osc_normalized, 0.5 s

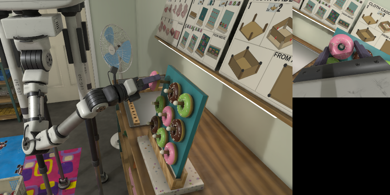R 491 471 1124, -33 94 10, 75 20 63, 78. Base. Camera 1241 321 1430, -89 15 -44, 17 98 -2

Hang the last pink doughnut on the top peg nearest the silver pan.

[-0.020, 0.270, -0.073, 0.000, 0.000, 0.000, -0.37, 0.000, 0.000, 0.000]
